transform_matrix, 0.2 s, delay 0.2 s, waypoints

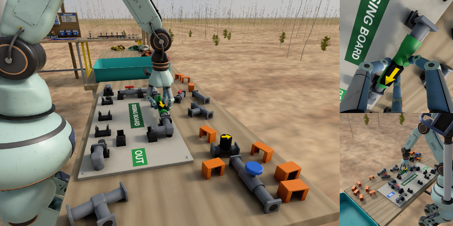R 391 -81 879, 2 6 -100, 96 -26 0, 40, tips 0 -21 148, 27 17 147, -27 17 147. Base. Camera 67 -740 1197, 44 79 -43, 87 -49 -1
matrix: 0.262 0.965 0.019 0.391 0.963 -0.263 0.064 -0.081 0.067 0.002 -0.998 0.879; gripper: 0.040; thumb: 0.000 -0.021 0.148; index: 0.027 0.017 0.147; middle: -0.027 0.017 0.147
base: 0.000 0.000 0.000

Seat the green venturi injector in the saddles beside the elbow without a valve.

matrix: 0.261 0.964 0.048 0.390 0.965 -0.262 0.024 -0.079 0.035 0.040 -0.999 0.870; gripper: 0.026; thumb: 0.000 0.000 0.137; index: 0.022 0.003 0.143; middle: -0.019 0.002 0.142
